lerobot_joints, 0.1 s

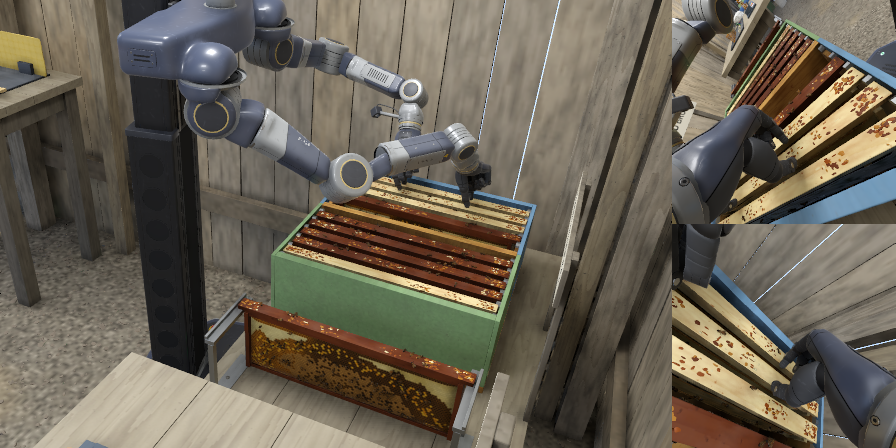R joints -13 64 -44 37 58 -54 -48, 630 147 199, 22 0 -98, 24 97 6, 12, tips 15 28 124, 15 66 126, 6 44 74, -10 40 66, -21 39 60. L joints 62 73 -96 88 112 -66 -90, 454 190 199, 19 -10 -98, 23 97 -6, 13, tips 15 -27 124, 15 -66 125, 6 -43 75, -10 -40 66, -21 -39 59. Torso joints 553. Base. Camera 477 -1337 983, -11 85 -52, 99 16 6
{"right_j1.pos": -13.4, "right_j2.pos": 64.3, "right_j3.pos": -43.8, "right_j4.pos": 36.6, "right_j5.pos": 57.9, "right_j6.pos": -54.5, "right_j7.pos": -48.1, "right_grip.pos": 12, "right_thumb_x.pos": 15.4, "right_thumb_y.pos": 27.8, "right_thumb_z.pos": 124.1, "right_index_x.pos": 15.3, "right_index_y.pos": 65.5, "right_index_z.pos": 125.7, "right_middle_x.pos": 6.2, "right_middle_y.pos": 43.7, "right_middle_z.pos": 74.3, "right_ring_x.pos": -9.9, "right_ring_y.pos": 40.3, "right_ring_z.pos": 65.8, "right_little_x.pos": -21.3, "right_little_y.pos": 39.0, "right_little_z.pos": 59.7, "left_j1.pos": 62.1, "left_j2.pos": 72.8, "left_j3.pos": -96.4, "left_j4.pos": 88.1, "left_j5.pos": 112.3, "left_j6.pos": -65.8, "left_j7.pos": -90.4, "left_grip.pos": 13, "left_thumb_x.pos": 15.1, "left_thumb_y.pos": -27.2, "left_thumb_z.pos": 124.4, "left_index_x.pos": 15.3, "left_index_y.pos": -66.2, "left_index_z.pos": 125.0, "left_middle_x.pos": 6.0, "left_middle_y.pos": -43.5, "left_middle_z.pos": 74.5, "left_ring_x.pos": -10.3, "left_ring_y.pos": -40.3, "left_ring_z.pos": 66.0, "left_little_x.pos": -21.0, "left_little_y.pos": -39.2, "left_little_z.pos": 59.4, "t1.pos": 552.9, "forward.pos": 0.0, "left.pos": 0.0, "turn_left.pos": 0.0}

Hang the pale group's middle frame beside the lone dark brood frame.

{"right_j1.pos": -13.3, "right_j2.pos": 64.2, "right_j3.pos": -43.8, "right_j4.pos": 36.7, "right_j5.pos": 57.8, "right_j6.pos": -54.3, "right_j7.pos": -48.1, "right_grip.pos": 13, "right_thumb_x.pos": 15.2, "right_thumb_y.pos": 28.4, "right_thumb_z.pos": 123.9, "right_index_x.pos": 15.2, "right_index_y.pos": 66.1, "right_index_z.pos": 125.8, "right_middle_x.pos": 6.2, "right_middle_y.pos": 43.6, "right_middle_z.pos": 74.5, "right_ring_x.pos": -10.0, "right_ring_y.pos": 40.3, "right_ring_z.pos": 66.3, "right_little_x.pos": -20.6, "right_little_y.pos": 39.1, "right_little_z.pos": 59.7, "left_j1.pos": 62.0, "left_j2.pos": 72.6, "left_j3.pos": -96.4, "left_j4.pos": 87.8, "left_j5.pos": 112.3, "left_j6.pos": -65.9, "left_j7.pos": -90.6, "left_grip.pos": 13, "left_thumb_x.pos": 15.1, "left_thumb_y.pos": -27.4, "left_thumb_z.pos": 124.9, "left_index_x.pos": 14.9, "left_index_y.pos": -66.7, "left_index_z.pos": 125.1, "left_middle_x.pos": 5.9, "left_middle_y.pos": -43.4, "left_middle_z.pos": 74.6, "left_ring_x.pos": -10.4, "left_ring_y.pos": -40.4, "left_ring_z.pos": 66.1, "left_little_x.pos": -21.4, "left_little_y.pos": -39.2, "left_little_z.pos": 59.8, "t1.pos": 552.9, "forward.pos": 0.0, "left.pos": 0.0, "turn_left.pos": 0.0}
